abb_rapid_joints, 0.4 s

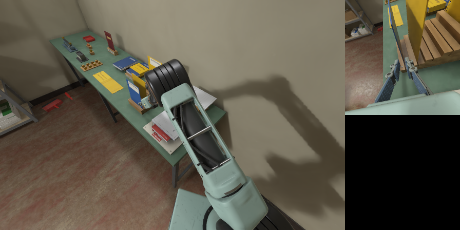R joints -49 60 -16 86 -62 -27 55, 562 532 112, 35 65 -67, 88 -48 0, 19. Torso joints 428. Base. Head 16 50. Camera -7 155 760, 62 18 -77, 28 -96 0
MoveAbsJ [-49.4,59.5,-15.5,85.7,-61.5,-27.3,55.4], vmax, fine, tool0;
g_MoveTo 19.0;
Set_torso [427.5];
Set_base [0.0,0.0,0.0];
Set_head [16.1,50.0];

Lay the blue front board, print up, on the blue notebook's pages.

MoveAbsJ [-49.2,64.5,-14.3,79.0,-61.4,-25.0,56.8], vmax, fine, tool0;
g_MoveTo 27.9;
Set_base [0.0,0.1,0.0];
Set_head [16.0,50.0];
